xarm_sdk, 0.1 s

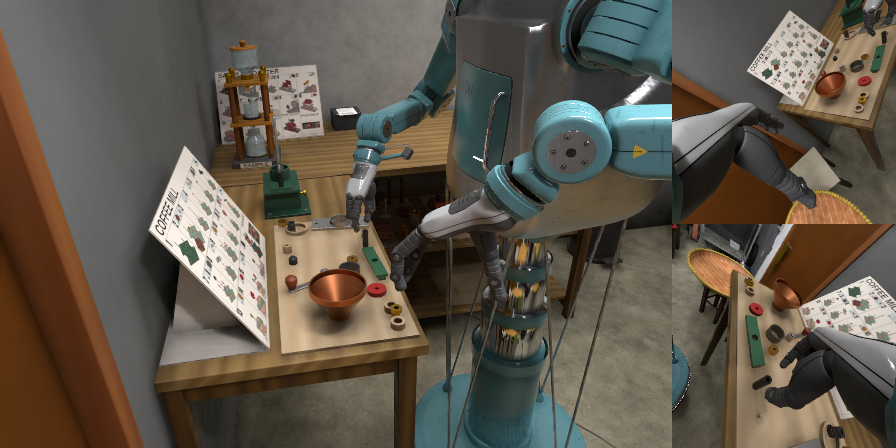R 314 -169 73, 0 0 -100, 65 76 0, 23, tips 15 21 124, 15 73 125, 7 44 74. L 309 350 241, 0 0 -100, -86 50 0, 96, tips 15 12 123, 21 -106 124, 4 -106 125. Base. Camera 512 821 588, -12 -88 -46, -99 16 -5
right.set_servo_cartesian([313.6, -168.9, 73.3, 179.9, -0.2, 139.7])
right.set_gripper_position(199)
right.move_thumb(15.1, 20.8, 124.4)
right.move_index(15.3, 73.2, 125.4)
right.move_middle(6.6, 43.5, 73.6)
left.set_servo_cartesian([309.0, 349.9, 241.5, -179.9, 0.2, -120.2])
left.set_gripper_position(850)
left.move_thumb(15.1, 12.0, 123.1)
left.move_index(21.2, -105.6, 124.2)
left.move_middle(4.1, -106.2, 125.3)
base.move(0.0, 0.0, 0.0)

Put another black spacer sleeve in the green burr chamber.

right.set_servo_cartesian([311.0, -167.4, 67.3, 179.9, -0.2, 140.2])
right.set_gripper_position(176)
right.move_thumb(15.1, 23.8, 124.4)
right.move_index(15.3, 70.2, 125.4)
right.move_middle(6.6, 43.8, 73.4)
left.set_servo_cartesian([309.0, 350.0, 241.4, -179.9, 0.2, -120.2])
